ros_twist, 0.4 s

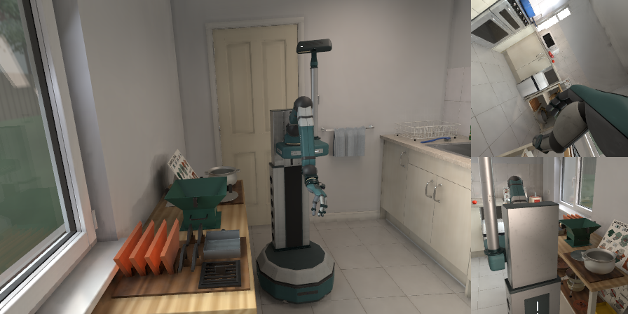R 692 -100 81, 38 -29 -88, 92 15 35, 51, tips 15 14 124, 21 80 125, 4 81 126. Base. Camera 1902 -585 668, -97 10 -23, 12 99 -6

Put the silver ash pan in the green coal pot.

twist: {linear: {x: 0.041, y: -0.262, z: 0.009}, angular: {x: -0.16, y: 0.08, z: -0.25}}
gripper: {position: 0.051}
thumb: {thumb_x: 0.000, thumb_y: 0.000, thumb_z: 0.000}
index: {index_x: 0.000, index_y: 0.000, index_z: 0.000}
middle: {middle_x: 0.000, middle_y: 0.000, middle_z: 0.000}
cmd_vel: {linear: {x: 0.000, y: 0.000}, angular: {z: 0.000}}
